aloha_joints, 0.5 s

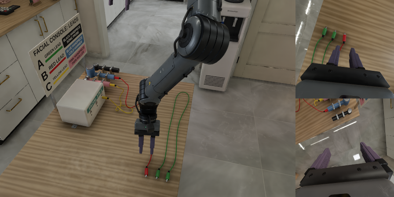R joints 30 -14 -24 77 18 -104 92, 565 12 386, 8 12 -99, 99 14 10, 94. L joints -44 47 -12 89 -22 -55 -7, 27 532 79, -22 40 -89, 88 48 -1, 32. Torso joints 771. Base. Camera -256 948 816, 41 -61 -67, -83 -56 0
[-0.773, 0.823, -0.203, 1.556, -0.381, -0.968, -0.124, 0.34, 0.531, -0.249, -0.412, 1.344, 0.308, -1.808, 1.612, 1.00, 0.771, 0.000, 0.000, 0.000]

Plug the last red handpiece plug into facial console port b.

[-0.744, 0.799, -0.207, 1.464, -0.371, -0.912, -0.130, 0.34, 0.531, -0.249, -0.413, 1.344, 0.308, -1.807, 1.613, 1.00, 0.771, 0.000, 0.000, 0.000]
